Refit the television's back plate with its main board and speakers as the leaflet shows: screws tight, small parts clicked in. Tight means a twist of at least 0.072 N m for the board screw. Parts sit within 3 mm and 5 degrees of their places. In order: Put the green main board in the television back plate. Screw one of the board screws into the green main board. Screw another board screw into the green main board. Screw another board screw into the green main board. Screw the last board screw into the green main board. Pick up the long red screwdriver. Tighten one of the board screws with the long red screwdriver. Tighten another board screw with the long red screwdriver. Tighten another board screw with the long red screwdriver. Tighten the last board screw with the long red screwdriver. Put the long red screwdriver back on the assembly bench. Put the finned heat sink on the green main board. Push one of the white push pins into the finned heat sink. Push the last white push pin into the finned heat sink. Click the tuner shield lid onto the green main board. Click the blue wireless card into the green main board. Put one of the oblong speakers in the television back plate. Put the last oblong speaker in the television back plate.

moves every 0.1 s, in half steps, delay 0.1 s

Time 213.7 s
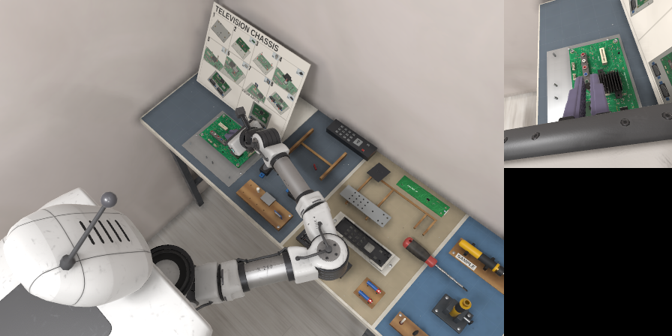C560 R448798454445564554570501571009e516756337

R480538554
R492538528
R498526511
hold
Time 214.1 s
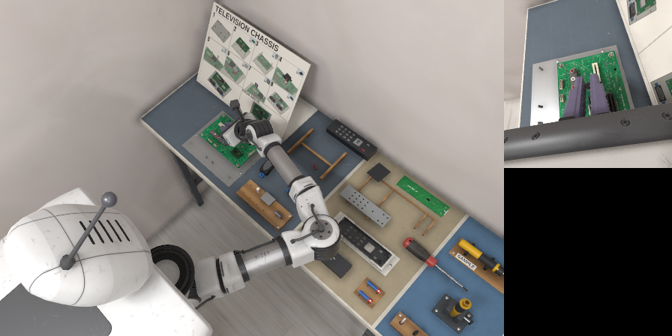C560 R444804464445564554571501571009e513759350

R500502500
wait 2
R501504498
R501510498
R500514500
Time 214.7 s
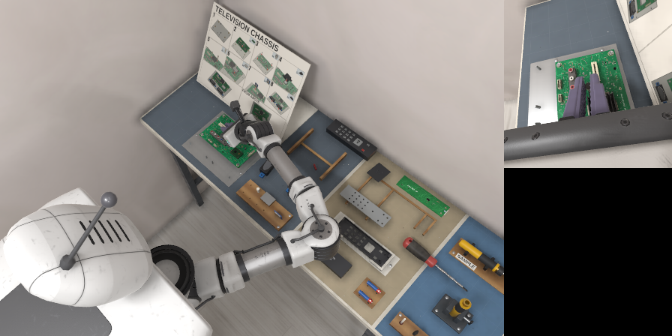C560 R444805464445564554571501571009e513759351

R500514500
hold
hold
R500500500
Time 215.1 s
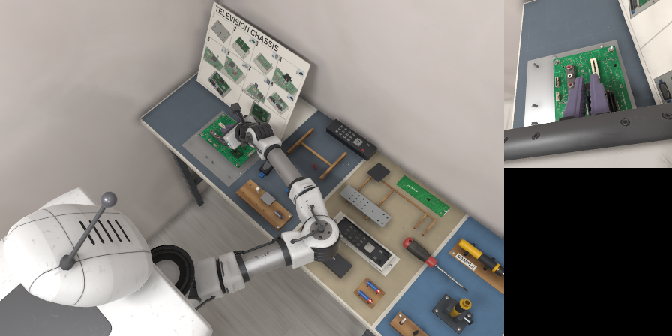C560 R444808464445564554571501571009e513761351

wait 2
R500506500
R500510500
R500514500
R500514500
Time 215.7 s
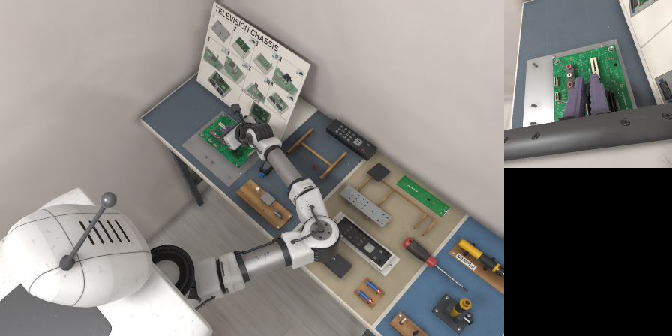C560 R444808464445563555571501571009e513761351

R500516500
R500518500
hold
hold
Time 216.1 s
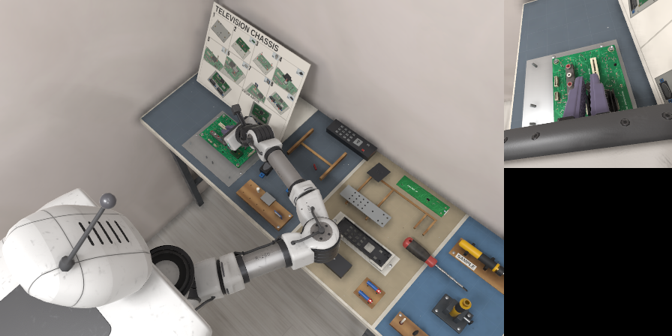C560 R444808464445562555571500571009e513762350

R500510500
R500504500
R500500500
R500496500
hold
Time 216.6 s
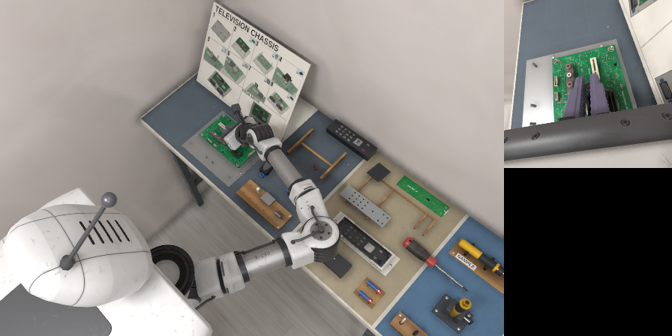C560 R444809464445563554571501571009e513761351

hold
R501496498500500500510
hold
hold
hold
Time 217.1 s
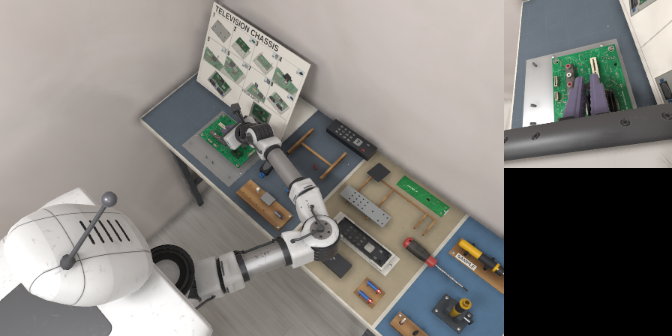C560 R444808464445564554571501571011e513761351

hold
hold
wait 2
R500480500
R502460494
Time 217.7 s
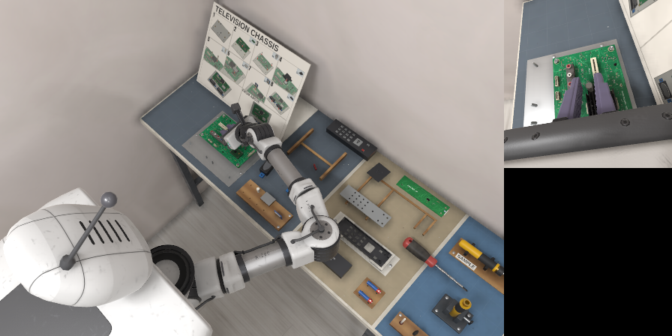C560 R444808464445564554571501571019e513761351

R512446474
R524450451
R537458427
R542470411
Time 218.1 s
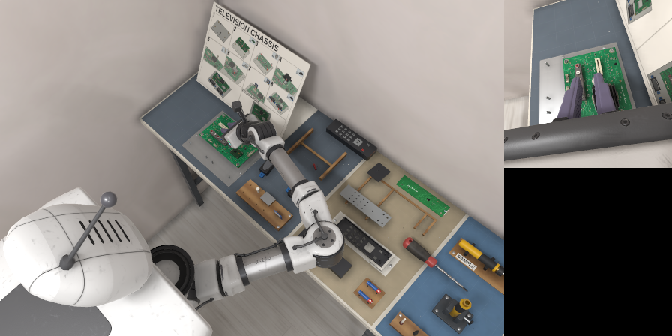C560 R447798458445564554571501571019e515756345

R545482403
R545492403
R546498406
R546504406
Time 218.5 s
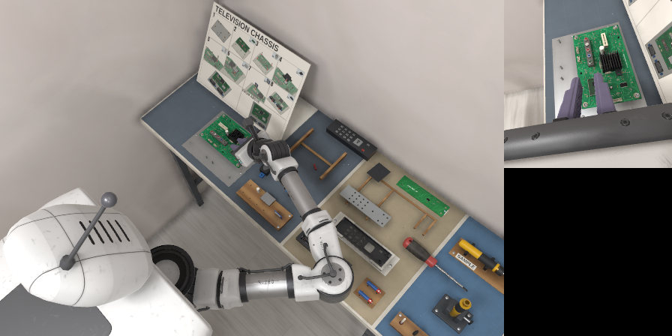C560 R456794439445564555571501570019e517756324

R546510401
R547516400
R542524411
R533534429
